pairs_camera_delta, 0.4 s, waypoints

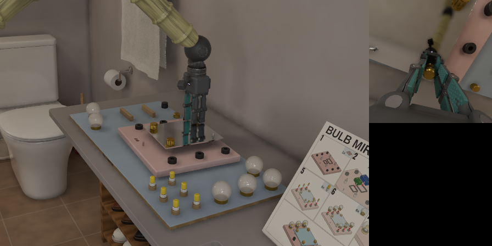R 34 -24 1568, -4 92 38, -53 -34 78, 32. Camera 652, 4 -92 -38

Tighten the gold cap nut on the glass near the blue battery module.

position x=+2 y=+1 z=-2 rotation rx=+1.2 ry=-29.0 rz=-11.9
